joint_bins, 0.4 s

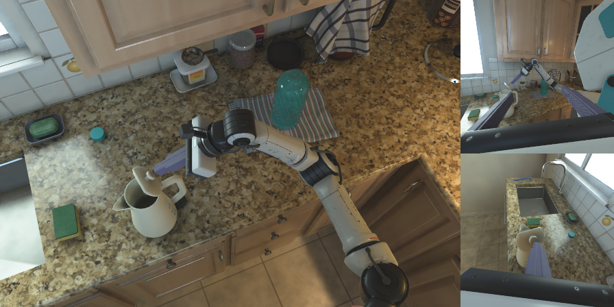R joints 77 49 -31 92 -106 94 5, 601 -299 293, 63 31 -71, 43 -90 0, 0. L joints 63 35 9 142 -74 80 38, 269 74 431, 29 -95 -10, -93 -30 19, 128. Torso joints 371. Camera 309 -12 1149, 16 -41 -90, -92 -39 1

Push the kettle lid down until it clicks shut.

137 106 114 114 113 122 133 0 128 128 128 128 128 128 128 255 128
